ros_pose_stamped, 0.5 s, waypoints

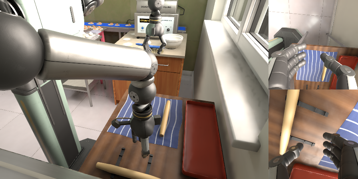R 501 -165 65, 1 0 -100, -46 89 0, 48, tips 0 -34 145, 23 32 146, 0 32 147, -23 32 147. L 418 322 228, 1 0 -100, 100 5 1, 34, tips 0 27 145, 23 -25 147, 0 -25 147, -23 -25 147. Base. Camera 609 -531 557, -28 78 -55, 94 33 -2
right_pose: {position: {x: 0.5011, y: -0.1646, z: 0.0652}, orientation: {x: -0.238, y: 0.971, z: 0.000, w: 0.005}}
right_gripper: {position: 0.0477}
right_thumb: {thumb_x: 0.0000, thumb_y: -0.0336, thumb_z: 0.1447}
right_index: {index_x: 0.0230, index_y: 0.0318, index_z: 0.1465}
right_middle: {middle_x: 0.0000, middle_y: 0.0319, middle_z: 0.1465}
right_ring: {ring_x: -0.0230, ring_y: 0.0319, ring_z: 0.1467}
left_pose: {position: {x: 0.4178, y: 0.3223, z: 0.2282}, orientation: {x: 0.688, y: 0.726, z: 0.003, w: 0.002}}
left_gripper: {position: 0.0339}
left_thumb: {thumb_x: 0.0000, thumb_y: 0.0266, thumb_z: 0.1447}
left_index: {index_x: 0.0230, index_y: -0.0250, index_z: 0.1467}
left_middle: {middle_x: 0.0000, middle_y: -0.0250, middle_z: 0.1467}
left_ring: {ring_x: -0.0230, ring_y: -0.0250, ring_z: 0.1467}
base: {forward: 0.0000, left: 0.0000, turn_left: 0.000}

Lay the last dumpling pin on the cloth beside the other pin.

right_pose: {position: {x: 0.4846, y: -0.2521, z: 0.0671}, orientation: {x: -0.027, y: 1.000, z: 0.002, w: 0.004}}
right_gripper: {position: 0.0476}
right_thumb: {thumb_x: 0.0000, thumb_y: -0.0338, thumb_z: 0.1446}
right_index: {index_x: 0.0230, index_y: 0.0319, index_z: 0.1464}
right_middle: {middle_x: 0.0000, middle_y: 0.0320, middle_z: 0.1465}
right_ring: {ring_x: -0.0230, ring_y: 0.0320, ring_z: 0.1467}
left_pose: {position: {x: 0.4175, y: 0.3216, z: 0.2285}, orientation: {x: 0.688, y: 0.726, z: 0.003, w: 0.002}}
left_gripper: {position: 0.0344}
left_thumb: {thumb_x: 0.0000, thumb_y: 0.0273, thumb_z: 0.1450}
left_index: {index_x: 0.0230, index_y: -0.0251, index_z: 0.1459}
left_middle: {middle_x: 0.0000, middle_y: -0.0251, middle_z: 0.1459}
left_ring: {ring_x: -0.0230, ring_y: -0.0251, ring_z: 0.1459}
base: {forward: 0.0000, left: -0.0001, turn_left: 0.000}
